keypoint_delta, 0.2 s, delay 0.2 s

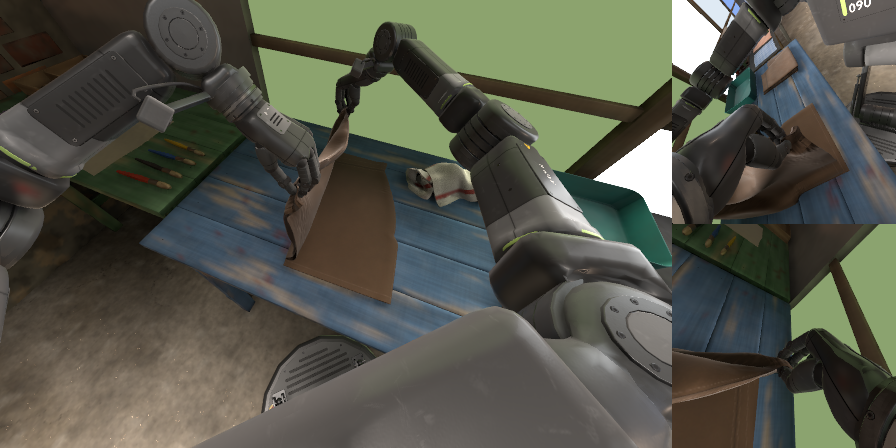R 45 382 660, 0 100 0, -74 0 68, 0, tips 17 50 120, 24 59 126, 4 54 123, -13 52 122, -27 54 109. L -69 299 274, 0 100 0, -96 0 26, 0, tips 18 -49 120, 16 -61 125, 4 -57 123, -13 -55 121, -28 -56 109. Base. Head -22 52. Camera 1335, 2 83 56, 100 -3 0

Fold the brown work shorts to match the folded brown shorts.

R524512490500501501498501500t504525484i495475489m500495497r500500500l500500500 L542517482495500503495501503t503476485i503523490m501506497r500500500 B500500500
